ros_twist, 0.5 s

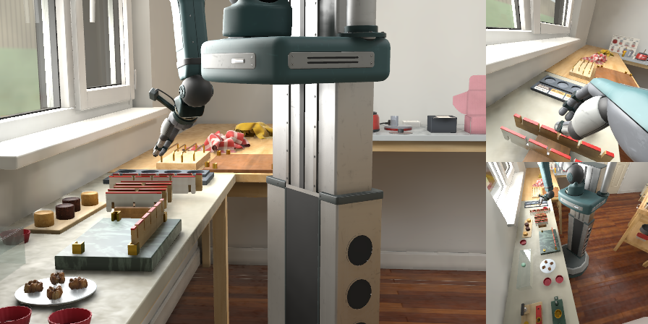R 92 -454 125, 41 -35 -84, -55 -83 7, 12, tips 15 34 125, 21 60 125, 4 60 125. Base. Camera 695 1106 356, -47 -87 -16, -88 48 -1

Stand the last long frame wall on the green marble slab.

twist: {linear: {x: -0.018, y: -0.008, z: -0.073}, angular: {x: 0.00, y: 0.00, z: -0.04}}
gripper: {position: 0.012}
thumb: {thumb_x: 0.000, thumb_y: 0.000, thumb_z: 0.000}
index: {index_x: 0.000, index_y: 0.000, index_z: 0.000}
middle: {middle_x: 0.000, middle_y: 0.000, middle_z: 0.000}
cmd_vel: {linear: {x: 0.000, y: 0.000}, angular: {z: 0.000}}
